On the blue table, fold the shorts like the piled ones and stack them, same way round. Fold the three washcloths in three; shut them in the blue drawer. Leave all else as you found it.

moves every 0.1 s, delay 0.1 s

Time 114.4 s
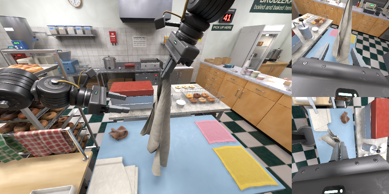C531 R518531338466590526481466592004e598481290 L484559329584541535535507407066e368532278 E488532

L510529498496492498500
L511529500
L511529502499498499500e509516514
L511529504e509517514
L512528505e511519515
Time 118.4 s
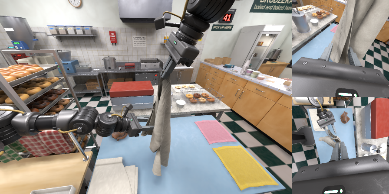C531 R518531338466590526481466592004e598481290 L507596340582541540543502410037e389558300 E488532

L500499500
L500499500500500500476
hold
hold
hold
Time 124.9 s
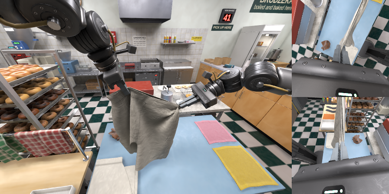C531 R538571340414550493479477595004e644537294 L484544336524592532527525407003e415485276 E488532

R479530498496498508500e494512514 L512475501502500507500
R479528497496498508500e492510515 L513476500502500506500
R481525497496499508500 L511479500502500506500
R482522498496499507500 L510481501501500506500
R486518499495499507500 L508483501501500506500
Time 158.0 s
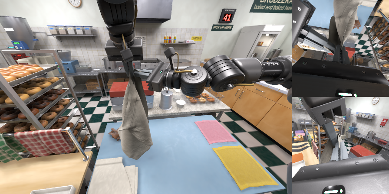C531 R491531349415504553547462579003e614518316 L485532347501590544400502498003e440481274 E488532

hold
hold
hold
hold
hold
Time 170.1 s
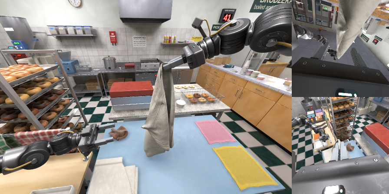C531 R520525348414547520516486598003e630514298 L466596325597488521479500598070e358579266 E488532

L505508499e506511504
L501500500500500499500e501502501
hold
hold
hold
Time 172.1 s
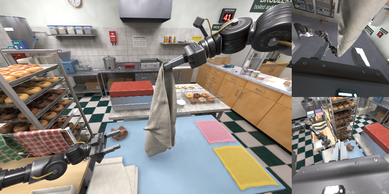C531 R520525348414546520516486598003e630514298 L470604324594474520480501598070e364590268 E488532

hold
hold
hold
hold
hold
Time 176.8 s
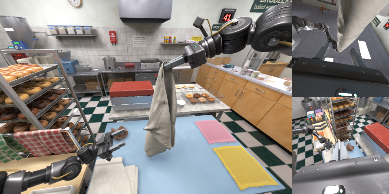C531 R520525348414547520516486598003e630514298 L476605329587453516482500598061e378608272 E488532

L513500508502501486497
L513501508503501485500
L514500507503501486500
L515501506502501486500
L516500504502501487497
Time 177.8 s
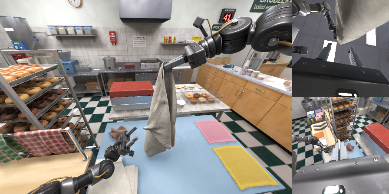C531 R520525348414547520516486598003e631514298 L492604334566426511484500599055e409628275 E488532

L520491502
L518490502
L515489501500500500497
L513487501
L512485501
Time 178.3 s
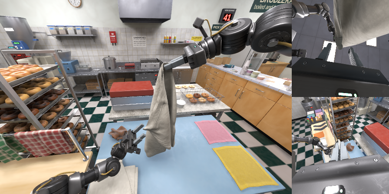C531 R520525348414546520516486598003e630514298 L500600335566426511484500599055e413626280 E488532

L512484502
L511485502
L507490501
L503495500
hold
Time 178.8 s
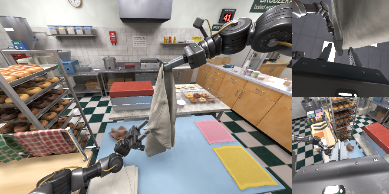C531 R520525348414546520516486598003e630514298 L505594336566426511484500599052e414624283 E488532

hold
hold
hold
hold
hold
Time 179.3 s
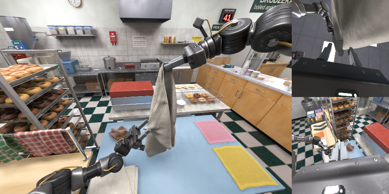C531 R520525348414547520516486598003e631514298 L505594336566426511484500599052e414624283 E488532

hold
hold
hold
hold
hold
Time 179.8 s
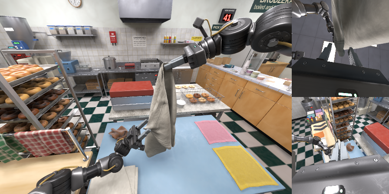C531 R520525348414547520516486598003e631514298 L505594336566426511484500599052e414624283 E488532

hold
hold
hold
hold
hold
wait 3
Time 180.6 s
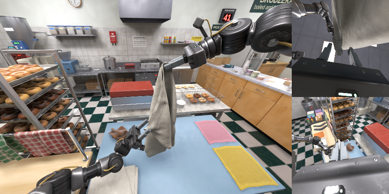C531 R520525348414546520516486598003e631514298 L505594336566426511484500599052e414624283 E488532

hold
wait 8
L502500499500500500488
L504501498
hold
hold
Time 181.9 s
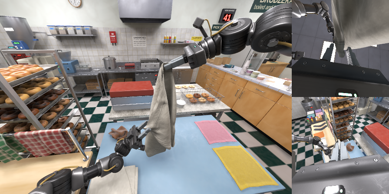C531 R520525348414547520516486598003e631514298 L506594336566426511484500599040e415624283 E488532

hold
hold
hold
hold
hold
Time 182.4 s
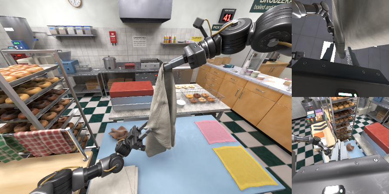C531 R520525348414547520516486598003e631514298 L506594336566426511484500599040e415624283 E488532

hold
hold
L500500500500500500460
hold
hold
hold
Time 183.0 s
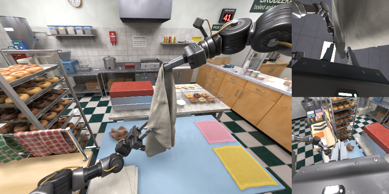C531 R520525348414547520516486598003e631514298 L506594336566426511484500599018e415624283 E488532

hold
hold
hold
hold
hold
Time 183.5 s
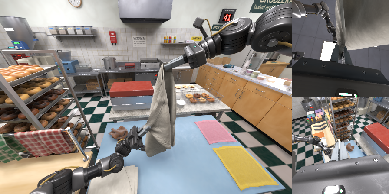C531 R520525348414547520516486598003e631514298 L506594336566426511484500599012e415624283 E488532

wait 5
L499499499
R503499499 L492495498500499504500
R506499499499499501500 L485491496499498509500
R507499498 L480489495498498512500
R506500498499498501500 L479489494498498512500e453468504
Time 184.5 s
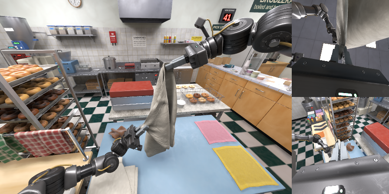C531 R522525348413546519515487598003e632515297 L500591335574434514482500598012e403618284 E488532

R507499498499499501500 L479488495498498511500e456467503
R508499499499499502500 L480488495498498511500
R509499499499499502500 L481488496498498512500
R509500499499498502500 L481487496498498512500
R508500498 L481486496498498512500
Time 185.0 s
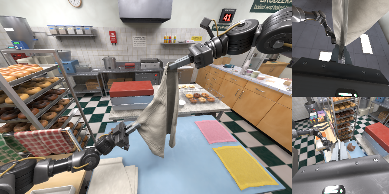C531 R526525348412544517513489598003e634518296 L491586333584449519478500598012e383601283 E488532

R507499498499499501500 L481486496498498511500
R508499498499499501500 L481483496498497512500
R509499499499499502500 L481482496497497512500
R510500499499499502500 L481480497497498513500
R510499499499499502500 L482479497496498512500
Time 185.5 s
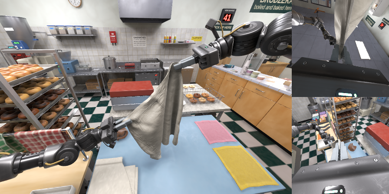C531 R530525347411543515512490599003e637521295 L482578331591467525474500596012e369584278 E488532

R510499499499499501500 L482477497496498512500e475455486
R510499499498499501500 L482476497496498512500
R510499499498499502500 L482475497497498513500
R509500499 L482474497497498513500
R509500499499499502500 L484473497497498513500
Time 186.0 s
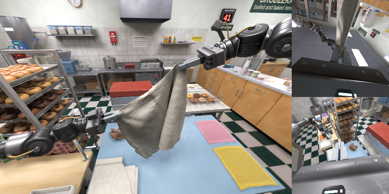C531 R535525347410541513511493599003e640524293 L474567330595488530470501595009e358564270 E489532

R508499499 L486473498496498513500
R508499499499498502500 L488474498496497513500
R507499499 L490474499496497512500
R506500499499499502500 L492474499496497511500
R505499499 L493474499496497510500e500464490
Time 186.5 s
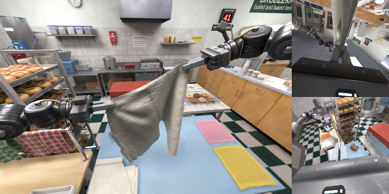C531 R538525347408539510509494599003e641526292 L468554329593509534465500594009e355546264 E488532

R504499499498500502500 L494475499496497510500
R504499499 L495475499496497509500
R503500499498499502500 L495474500496497509500
R503499500 L496473500496496509500
R503499500499499501500 L496473500496496510500
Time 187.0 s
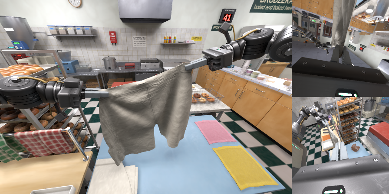C531 R540525347407537509508497600003e642528292 L465542330589526538460501592009e357531260 E488532

R503499499499500501500 L497473500496497510500
R503500499499500502500 L496474500496497509500e511468494
R503500499499500502500 L496474500497497509500
R503500499499499502500 L496474500497496509500
R503499499 L496475501496497509500
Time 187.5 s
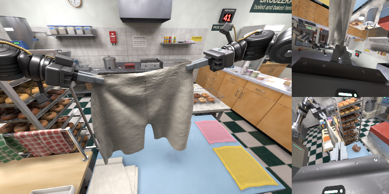C531 R541525347407535508508499600003e643529291 L464529330581542541455500589009e362516258 E488532

R502499499499499501500 L498483500497498506500
hold
hold
hold
hold
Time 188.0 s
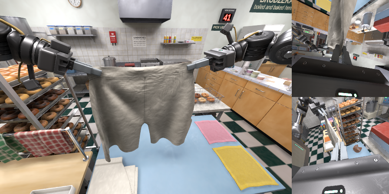C531 R541525347406534506507500600003e643530291 L463525330578547541454500589009e365510257 E488532

hold
hold
hold
hold
hold
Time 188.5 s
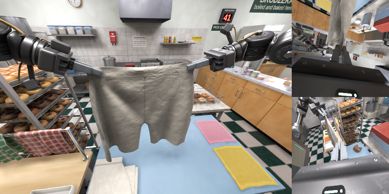C531 R541525347406534506507500600003e643530291 L463525330578547541454500589009e365511257 E488532

hold
hold
hold
hold
hold
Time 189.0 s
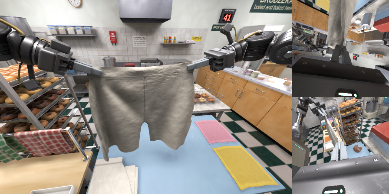C531 R541525347406534506507500600003e643530291 L463525330578547541454500589009e365511257 E488532

hold
hold
hold
hold
hold
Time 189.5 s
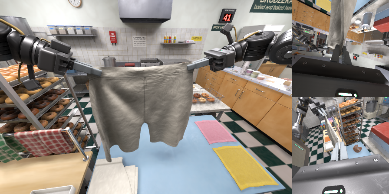C531 R541525347406534506507500600003e643530291 L463525330578547541454500589009e365511257 E488532

hold
hold
hold
hold
hold
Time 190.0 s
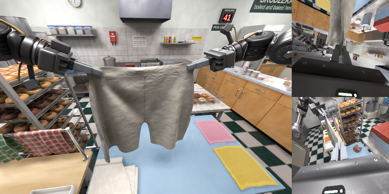C531 R541525347406534506507500600003e643530291 L463525330578547541454500589009e365511257 E488532

hold
hold
hold
hold
hold
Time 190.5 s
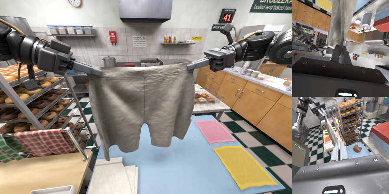C531 R541525347406534506507500600003e643530291 L463525330578547541454500589009e365511257 E488532

hold
hold
hold
hold
hold
